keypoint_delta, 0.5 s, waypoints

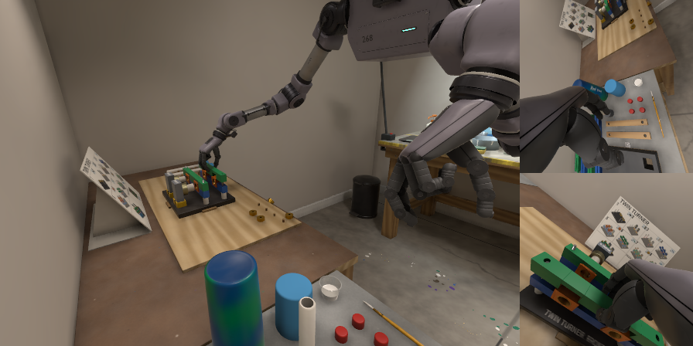R -236 328 1066, -1 100 -2, -85 -2 -53, 18, tips 14 30 124, 22 63 125, 5 63 125, -12 43 56, -28 40 51. L 238 168 299, 16 93 -34, 87 -30 -40, 65, tips 15 -7 125, 24 -86 125, 5 -87 125, -11 -40 66, -27 -37 60. Base. Camera 466, -2 32 95, 100 5 0

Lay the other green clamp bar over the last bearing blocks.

R499507500488499493513500509t504530487i499484494m500484493r500500500l500500500 L500500500504499497497502501t500500500i500500500m500499500r500500499l500500500 B500500500
